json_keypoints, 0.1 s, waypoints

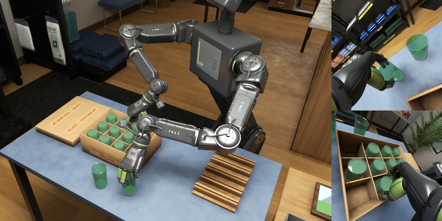R 460 -41 101, 0 -1 -100, 97 -24 0, 30, tips 14 16 125, 15 77 126, 7 45 63, -10 43 56, -22 42 51. L 615 211 92, 0 0 -100, -87 -50 0, 48, tips 15 -15 124, 24 -79 125, 6 -76 125, -10 -40 61, -21 -39 55. Base. Camera 906 922 981, -43 -68 -60, -86 51 3
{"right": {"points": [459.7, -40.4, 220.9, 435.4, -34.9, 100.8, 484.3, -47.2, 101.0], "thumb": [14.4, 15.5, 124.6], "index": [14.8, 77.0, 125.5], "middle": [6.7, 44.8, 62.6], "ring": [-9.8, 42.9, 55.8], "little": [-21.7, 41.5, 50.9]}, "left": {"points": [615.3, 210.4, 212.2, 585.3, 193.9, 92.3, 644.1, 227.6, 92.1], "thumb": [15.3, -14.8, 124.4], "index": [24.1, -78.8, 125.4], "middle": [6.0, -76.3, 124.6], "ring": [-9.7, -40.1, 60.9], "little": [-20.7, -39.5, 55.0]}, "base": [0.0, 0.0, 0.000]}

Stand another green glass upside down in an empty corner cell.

{"right": {"points": [460.4, -41.1, 225.4, 433.7, -35.2, 105.4, 486.8, -48.6, 105.4], "thumb": [14.6, 12.6, 124.6], "index": [14.8, 79.9, 125.5], "middle": [6.7, 43.8, 67.6], "ring": [-9.8, 41.9, 57.8], "little": [-20.7, 39.5, 52.9]}, "left": {"points": [617.1, 212.0, 300.3, 593.6, 198.1, 180.5, 639.4, 224.4, 180.1], "thumb": [16.3, -39.9, 119.4], "index": [22.4, -63.4, 122.7], "middle": [5.9, -63.1, 121.0], "ring": [-9.6, -41.0, 57.1], "little": [-21.0, -40.4, 52.3]}, "base": [-0.1, 0.3, 0.000]}
